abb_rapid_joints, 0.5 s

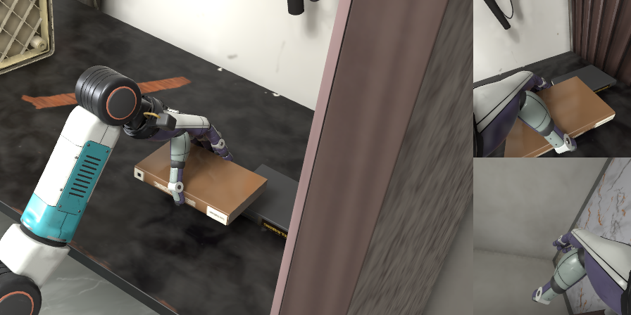R joints 48 16 -13 138 29 -78 127, 566 -46 237, 44 88 15, 84 -36 -40, 93, tips 15 -10 122, 21 103 119, 4 105 123, -13 105 119, -28 101 98. L joints 39 42 72 96 4 -98 19, 311 780 68, 45 3 -89, -2 -100 -4, 93, tips 18 19 119, 21 -104 119, 4 -103 122, -12 -108 117, -29 -105 96. Torso joints 169. Camera 773 40 820, -38 68 -63, 82 56 11
T_ROB_R: MoveAbsJ [48.2,16.3,-13.0,138.3,28.7,-78.2,127.5], vmax, fine, tool0;
T_ROB_R: g_MoveTo 93.1;
T_ROB_R: Set_thumb [14.8,-9.7,122.0];
T_ROB_R: Set_index [21.3,103.4,119.1];
T_ROB_R: Set_middle [3.9,105.1,122.9];
T_ROB_R: Set_ring [-12.6,105.4,119.5];
T_ROB_R: Set_little [-28.4,101.5,98.4];
T_ROB_L: MoveAbsJ [39.1,42.0,71.6,96.2,3.9,-98.2,19.0], vmax, fine, tool0;
T_ROB_L: g_MoveTo 93.1;
T_ROB_L: Set_thumb [18.4,19.1,118.6];
T_ROB_L: Set_index [20.9,-103.8,118.9];
T_ROB_L: Set_middle [3.8,-102.6,122.4];
T_ROB_L: Set_ring [-12.3,-108.3,116.6];
T_ROB_L: Set_little [-28.5,-104.6,96.5];
Set_torso [168.8];

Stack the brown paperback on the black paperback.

T_ROB_L: MoveAbsJ [50.0,49.8,56.1,70.7,1.4,-82.7,26.7], vmax, fine, tool0;
T_ROB_L: g_MoveTo 92.4;
T_ROB_L: Set_thumb [10.6,-3.4,122.0];
T_ROB_L: Set_index [20.7,-85.4,123.6];
T_ROB_L: Set_middle [4.7,-92.6,123.3];
T_ROB_L: Set_ring [-12.7,-109.4,116.5];
T_ROB_L: Set_little [-28.2,-100.6,99.2];
